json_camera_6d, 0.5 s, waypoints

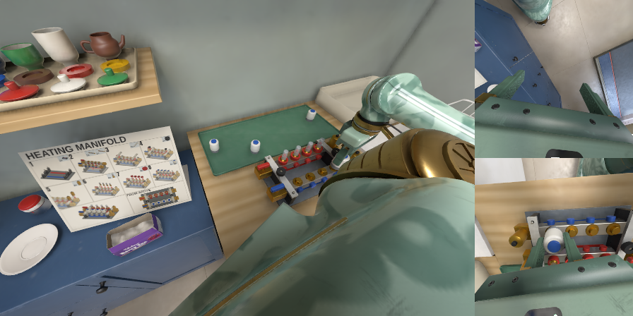R 328 1 502, 1 65 76, -85 41 -34, 36. L -445 393 42, -1 64 76, -31 73 -61, 110. Base. Head -42 50. Camera 1408, 0 -64 -77
{"right": {"position": [0.328, 0.001, 0.502], "rotation": [0.528, 0.638, -0.561, -0.849, 0.408, -0.336], "gripper": 0.036}, "left": {"position": [-0.445, 0.393, 0.042], "rotation": [0.951, 0.242, -0.194, -0.310, 0.726, -0.615], "gripper": 0.110}, "base": [0.000, 0.000, 0.000], "head": [-0.732, 0.872]}

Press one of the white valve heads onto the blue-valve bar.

{"right": {"position": [0.332, 0.000, 0.512], "rotation": [0.529, 0.638, -0.560, -0.849, 0.408, -0.336], "gripper": 0.030}, "left": {"position": [-0.446, 0.393, 0.042], "rotation": [0.951, 0.242, -0.193, -0.309, 0.726, -0.615], "gripper": 0.110}, "base": [0.000, 0.000, 0.000], "head": [-0.731, 0.871]}
